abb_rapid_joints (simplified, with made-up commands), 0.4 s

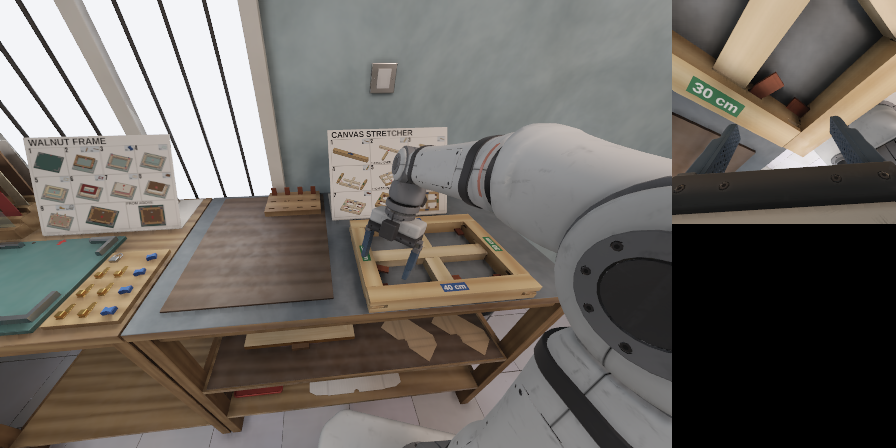R joints -13 -1 111 10 81 40, 393 120 75, -23 12 -97, -49 -87 0, 98. Torso joints 255. Base. Camera 9 166 461, 79 15 -60, 18 -98 0
MoveAbsJ [-13.5,-0.6,111.0,10.2,80.8,40.4], v10, fine, tool0;
g_MoveTo 97.7;
Set_torso [254.5];
Set_base [0.0,0.0,0.0];

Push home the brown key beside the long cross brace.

MoveAbsJ [-22.4,-3.6,113.4,2.0,75.5,20.8], v100, fine, tool0;
Set_base [0.1,0.0,0.0];
